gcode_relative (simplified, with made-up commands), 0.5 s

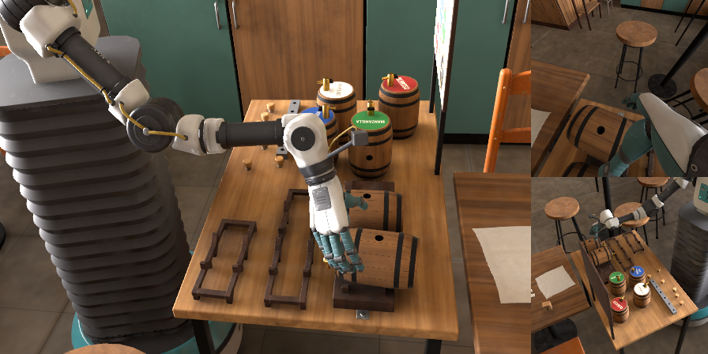R 582 -524 154, 53 10 -84, -30 -91 -29, 96, tips 15 -20 118, 21 114 120, 4 114 121, -13 115 117, -27 110 98. Base. Camera 403 -1309 918, 1 80 -60, 99 -9 -10

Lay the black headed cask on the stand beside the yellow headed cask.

G91 G1 X-2.7 Y-5.1 Z-9.1 A9.6 B6.5 C2.3 S96.0
M100 (little) -0.4 -1.3 0.8
